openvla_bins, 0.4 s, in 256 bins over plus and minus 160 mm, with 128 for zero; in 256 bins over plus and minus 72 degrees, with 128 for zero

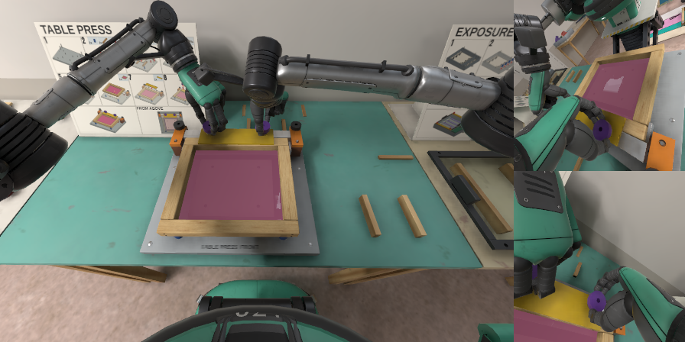R 13 -121 494, 0 58 82, 19 -80 57, 33, tips 15 25 124, 24 72 125, 6 73 125, -10 43 56, -22 42 51. L -126 -123 497, -1 58 82, -77 -52 36, 33, tips 15 -24 125, 24 -71 126, 6 -72 125, -10 -43 56, -22 -42 51. Base. Head 0 46. Camera 442, 0 -57 -82

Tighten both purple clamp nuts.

130 128 128 127 87 70 115 128 121 128 128 132 128 128 133 128 128 128 129 128 128 128 128 129 128 129 86 70 116 128 135 128 128 123 128 128 123 128 128 129 130 128 129 129 128 128 128 128 128
